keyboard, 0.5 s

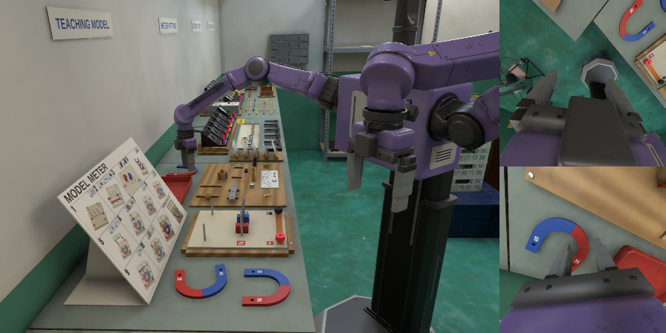R -263 524 1413, 0 100 0, 54 0 -84, 42. L 219 281 599, 0 100 0, -49 0 87, 94. Base. Camera 558, -1 35 94, 100 2 0

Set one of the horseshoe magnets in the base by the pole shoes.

R> a3 f20 s2
